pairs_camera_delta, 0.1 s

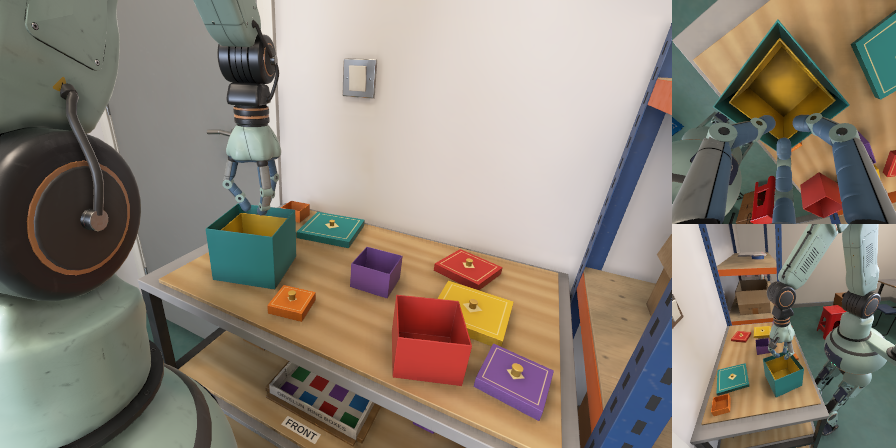R -150 -38 677, -3 91 42, 100 2 4, 25, tips 0 -20 147, 18 10 146, -17 10 147. Base. Camera 417, 3 -90 -43

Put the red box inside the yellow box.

position x=+30 y=+11 z=-21 rotation rx=+0.0 ry=-0.4 rz=-0.2 grip=-9 thumb thumb_x=+0 thumb_y=+5 thumb_z=+0 index index_x=-4 index_y=-2 index_z=+0 middle middle_x=+4 middle_y=-2 middle_z=+0
